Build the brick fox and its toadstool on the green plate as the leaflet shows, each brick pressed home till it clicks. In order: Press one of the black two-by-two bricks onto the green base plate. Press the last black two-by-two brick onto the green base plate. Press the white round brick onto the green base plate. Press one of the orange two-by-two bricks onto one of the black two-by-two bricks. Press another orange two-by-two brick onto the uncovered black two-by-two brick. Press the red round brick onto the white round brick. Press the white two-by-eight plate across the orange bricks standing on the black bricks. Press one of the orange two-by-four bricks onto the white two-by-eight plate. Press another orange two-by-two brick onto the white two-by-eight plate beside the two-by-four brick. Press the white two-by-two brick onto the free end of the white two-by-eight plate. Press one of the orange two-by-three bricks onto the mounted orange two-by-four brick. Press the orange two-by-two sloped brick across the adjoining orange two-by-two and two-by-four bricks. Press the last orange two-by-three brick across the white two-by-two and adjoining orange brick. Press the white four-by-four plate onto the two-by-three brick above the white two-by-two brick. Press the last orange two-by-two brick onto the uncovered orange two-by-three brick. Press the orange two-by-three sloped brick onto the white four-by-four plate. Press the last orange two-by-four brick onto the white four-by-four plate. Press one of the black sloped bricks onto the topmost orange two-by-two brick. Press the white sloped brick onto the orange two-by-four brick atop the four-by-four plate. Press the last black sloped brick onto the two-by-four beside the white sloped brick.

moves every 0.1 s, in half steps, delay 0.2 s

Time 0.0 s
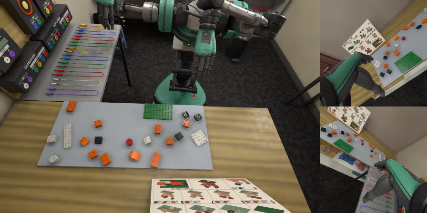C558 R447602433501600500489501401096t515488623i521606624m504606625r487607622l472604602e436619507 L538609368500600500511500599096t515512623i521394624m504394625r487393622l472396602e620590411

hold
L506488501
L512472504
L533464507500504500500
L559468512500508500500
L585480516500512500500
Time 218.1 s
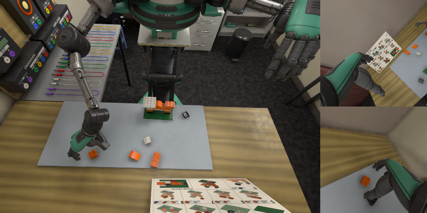C558 R428667294500600500415500447073t515504624i523591626m506591625r490540566l479539559e415598383 L571563326500600500528500596096t515512623i521394624m504394625r487393622l472396602e624570395

R500506500t500507500i500488500m500489500
R498508500500498502500t500504500i500495500m500495500
R498512500t500503500i500495500m500496500
R500522500500500500500i500498500
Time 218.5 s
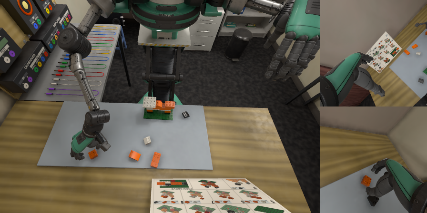C558 R428668293500600500415500447049t515514624i524578626m506578625r490540566l479539559e416599383 L571563326500600500528500596096t515512623i521394624m504394625r487393622l472396602e624570395

R500528500t500499500i500499500m500499500
R500530500t500504500i500497500m500497500r500500499
R500526500t500502500i500499500m500499500r500499500
R500522500t500504500i500498500m500498500r500500499
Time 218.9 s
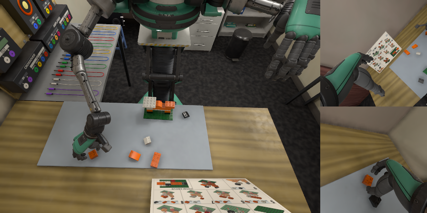C558 R428674293500600500415500447046t515515624i523576626m506576625r490540566l479539559e418601383 L571563326500600500528500596096t515512623i521394624m504394625r487393622l472396602e624570395

R500516502t500501500i500501500m500501500r500500501
R500510502
R500506500t500499500
hold
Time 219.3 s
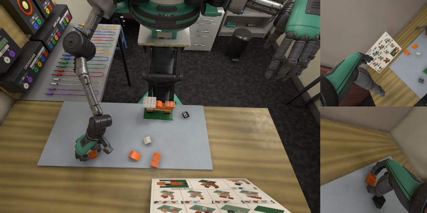C558 R428677293500600500415500447041t515519624i523575626m506575625r490540566l479539559e419602383 L571563326500600500528500596096t515512623i521394624m504394625r487393622l472396602e624570395

hold
hold
Rt500505500i500495500m500495500
R500500500
R500502500t500505500i500494500m500495500
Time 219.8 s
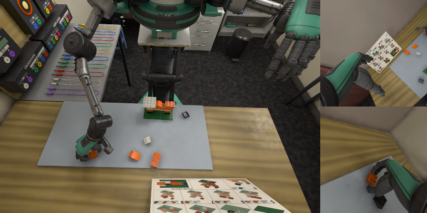C558 R428678293500600500415500447041t515518624i523575626m506575625r490540567l479539559e420602383 L571563326500600500528500596096t515512623i521394624m504394625r487393622l472396602e624570395

Rt500504500i500494500m500495500
Rt500504500i500494500m500495500
Rt500504500i500494500m500495500
R500498502t500501500i500498500m500499500r500500499
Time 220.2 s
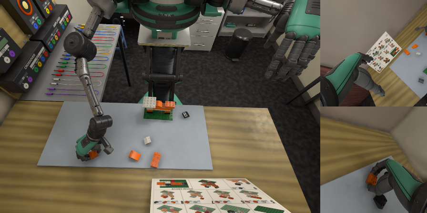C558 R428678293500600500415500447030t515523625i524568626m506568625r490540567l479539559e420603383 L571563326500600500528500596096t515512623i521394624m504394625r487393622l472396602e624570395

R500494502t500510497i499495498m500496498r500500498l500500499
R505480505t501519495i499492497m500493497r500500497l500500497
R515464508500496500500t502525492i499489496m499490496r500500497e477484502
R533454520500486500500t502523493r500500497e466480511
